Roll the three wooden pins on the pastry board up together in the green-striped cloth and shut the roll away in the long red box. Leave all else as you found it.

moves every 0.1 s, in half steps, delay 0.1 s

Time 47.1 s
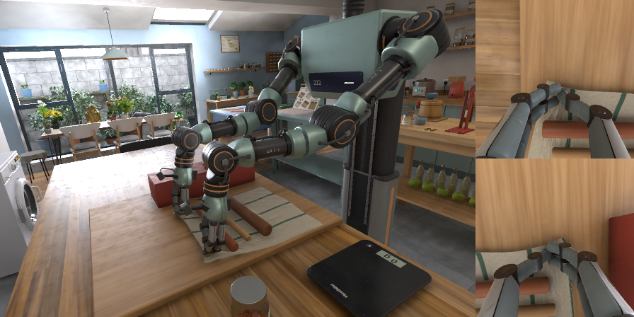C518 R445607445478597489453499588000t500486643i512496644m488497644e521541501 L474607391479597488452500588000t500512644i512502644m488501645e562541425

R466498482485500530500 L468500482483500528500
R472500485487500526500 L472498485485500526500
R481498490490500519500 L481498490490500521500
R489498495493500513500 L491498495493500513500
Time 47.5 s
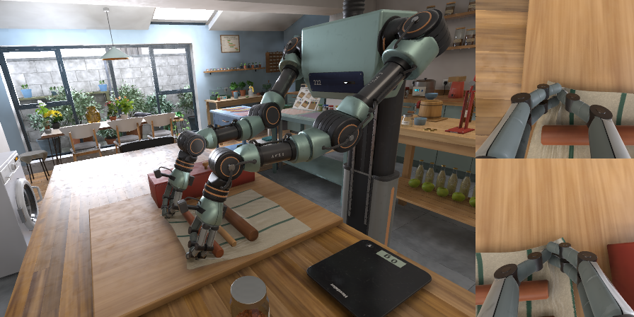C518 R436606441459588479453499588000t500486643i512496644m488497644e524545502 L466606387459588477452501588000t500512644i512502644m488501645e565545427

L498498496
R500498500498500504500 L500498500
R502498502
hold
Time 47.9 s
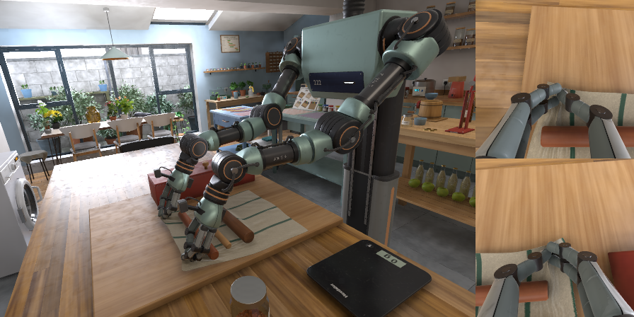C518 R435606440453585476453499588000t500486643i512496644m488497644e525546502 L464606386454585475452501588000t500512644i512502644m488501645e565546428

hold
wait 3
L504496502
hold
hold
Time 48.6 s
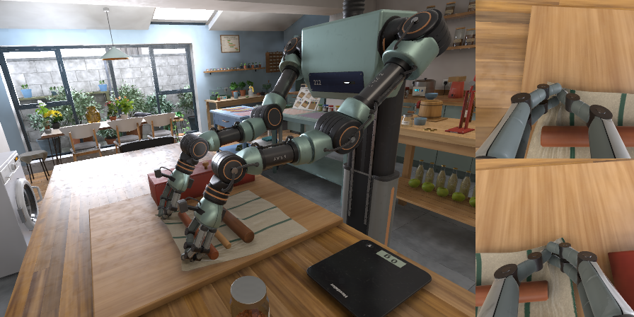C518 R435606440453585476453499588000t500486643i512496644m488497644e525546503 L464606386454585475452501588000t500512644i512502644m488501645e566546428

L502498502
hold
R502492502498498500500 L502492502500500504500
R504484504492496501500 L506484503501502508500
R513470509486494504500 L513472507502506514500
R522454514477488509500 L523456509505510524500
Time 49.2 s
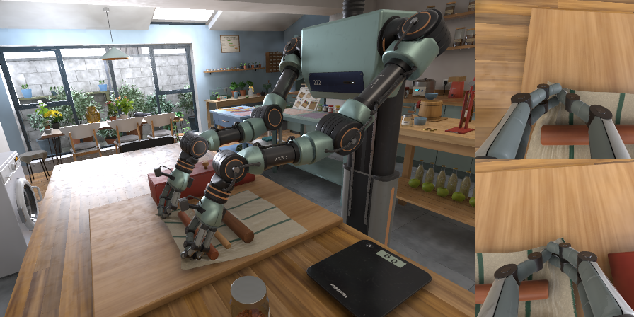C518 R435605440453584473452501587000t500486643i512496644m488497644e526548504 L464605386452584475453499588000t500512644i512502644m488501645e567548429

R534446520471484509500 L536448516505514530500
R546450529469482510500m500493496 L549450523508518531500
R556460534469482514500 L560460529506518532500
R567472539472482517500t500510496 L570474534502518532500
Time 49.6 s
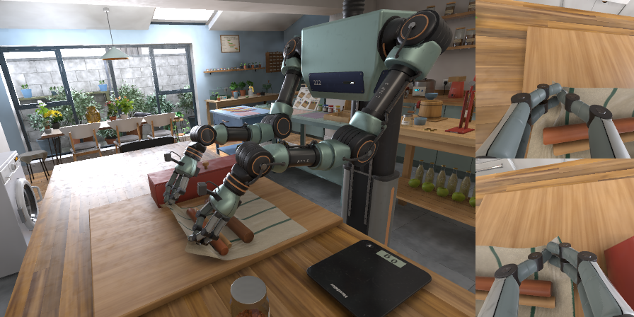C518 R441595443453574453442514580000t500487643i512496644m488498645e537559513 L471595390435574484463487592000t500512644i512502644m488500645e581559433

R575490540474484521500 L575490538498514532500
R573506538477490525500i500494497 L573506538492510535500
R571516538482494522500m500492496 L573518538491506527500
R571520540489496513500 L573522538496504515500
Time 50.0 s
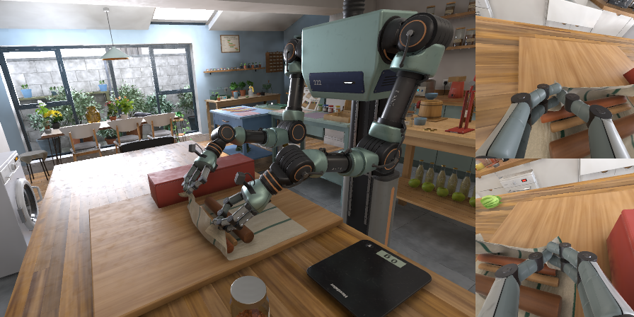C518 R456592451449556435431519570000t500487643i512496644m488498645e555568527 L485592397418556491477482596000t500511644i512502644m488500645e603568441

R571524538 L569522539
R562520533498498500500 L562520533502502502500
R554516528498496498500 L554516528502504502500
R549512527 L549514525
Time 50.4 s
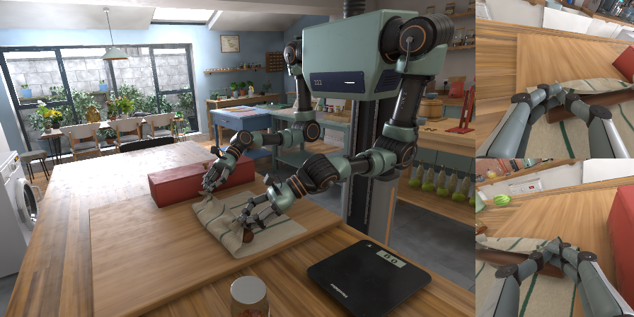C518 R470596459447550431429518568000t500487643i512496644m488498645e571569536 L499596405414550492480482596000t500511644i512502644m488500645e619569450

R538508520t500508497i500496498m500494497 L536506520t500490496i500505498m500506497
R526504513498500500500t500504499i500505500m500503499 L526502515500500502500t500496498i500496500m500498499
R515500508498500502500t500498501i500515502m500514501 L515500508498500504500t500503501i500486502m500488501
R511498507497500506500t500496502i500518502m500517501 L511500507498500504500t500505501i500483502m500485501
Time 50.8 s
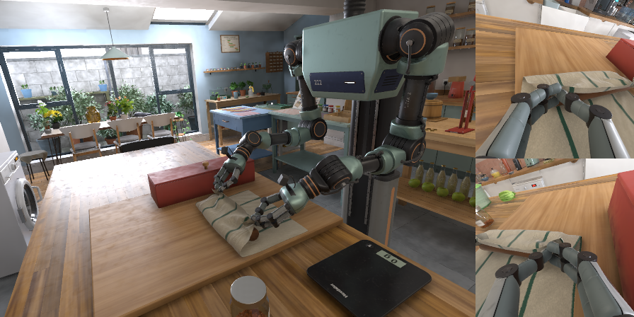C518 R478598463448549430428520567000t500488643i512497644m488498645e579569541 L508598410413549493482481597000t500511644i512501644m488500645e627569454

R513492507495498509500t500494503i500517502m500517502 L515492506497502506500t500507502i500484502m500485502
R519478510493498509500t500496502i500509501m500509501 L519478510495502513500t500504501i500492501m500492501
R519470510495496511500t500499501m500503501 L519472510495504513500
R513474507499494510500 L513474507493506507500
